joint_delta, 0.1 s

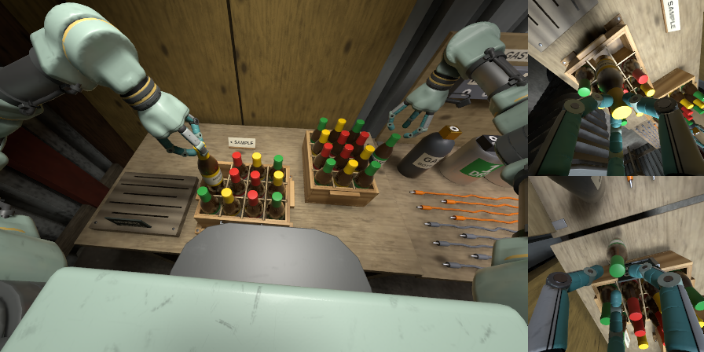R joints 87 43 -74 53 122 -123 -83, 611 -432 225, 0 0 -100, -70 71 0, 42, tips 0 -29 146, 25 14 147, -25 15 147. L joints 91 57 -70 128 -111 107 35, 397 198 300, 11 -28 -95, 99 -5 13, 19, tips 0 20 145, 11 -7 145, -17 -10 146. Torso joints 384. Base. Camera 99 5 627, 57 4 -82, 7 -100 0

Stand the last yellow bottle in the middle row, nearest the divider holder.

R492501502504493509497500t500501500i500500499m501499500 L501499500499501501499485t498471482i491510494m530529469 B500500500
